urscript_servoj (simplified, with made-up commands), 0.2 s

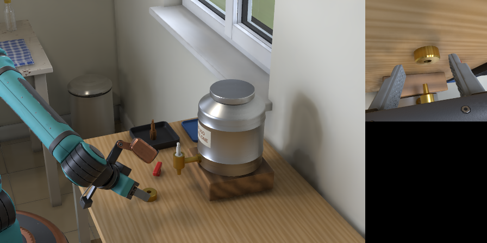R joints 39 -4 117 48 73 -107, 572 -216 895, 45 54 -71, -76 64 0, 60. Camera 767 -1520 1843, -5 87 -49, 100 5 -1
servoj([0.6863, -0.0628, 2.0501, 0.8290, 1.2676, -1.8655])
rq_move(115)

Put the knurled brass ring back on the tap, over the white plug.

servoj([0.6275, -0.0457, 2.0698, 0.8510, 1.2027, -1.8564])
